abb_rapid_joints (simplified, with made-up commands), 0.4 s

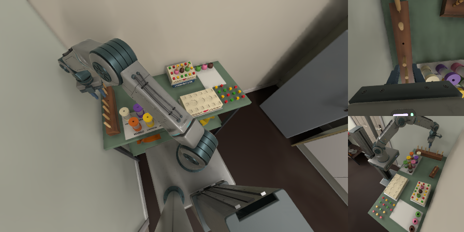R joints -35 47 5 70 -4 64 42, 559 389 171, -1 -1 -100, -2 -100 1, 34. Torso joints 540. Base. Camera -15 129 733, 45 -17 -88, -35 -94 0
MoveAbsJ [-35.2,47.5,4.9,69.6,-4.2,63.5,41.7], v10, fine, tool0;
g_MoveTo 33.9;
Set_torso [540.3];
Set_base [0.0,0.0,0.0];

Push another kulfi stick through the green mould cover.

MoveAbsJ [-35.5,48.4,4.9,68.2,-4.2,63.8,42.0], v20, fine, tool0;
Set_base [0.1,0.0,0.0];
